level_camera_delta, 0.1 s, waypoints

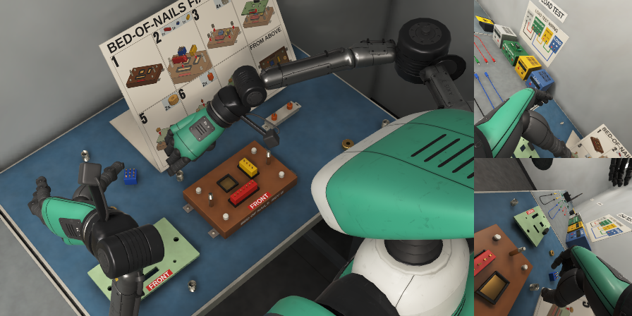R -123 1076 804, -35 92 18, -70 -13 -71, 27, tips 15 17 125, 15 76 126, 6 44 74, -10 40 66, -21 39 60. L -242 797 573, 0 40 92, 97 -23 10, 96, tips 15 12 123, 21 -106 124, 4 -106 125, -13 -107 122, -28 -104 102. Camera 1156, -1 80 61, 100 1 0

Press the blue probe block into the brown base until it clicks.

R450502507499536495499t500500500i500501500m500500500r500500499l500501499 L500499500500500501500
